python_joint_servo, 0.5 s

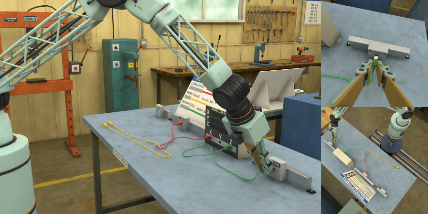R joints 116 53 84 -130 -29 94, -308 -975 63, 17 -50 -85, -95 -31 -1, 15. Torso joints 143. Base. Camera -1244 -380 537, 95 -22 -24, -23 -97 -1
arm.servo_j([2.028, 0.916, 1.466, -2.268, -0.514, 1.646])
arm.gripper.move(0.015)
torso.move(0.143)
base.move(0.000, 0.000, 0.000)

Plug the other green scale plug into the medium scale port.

arm.servo_j([2.019, 0.929, 1.435, -2.289, -0.520, 1.679])
arm.gripper.move(0.000)
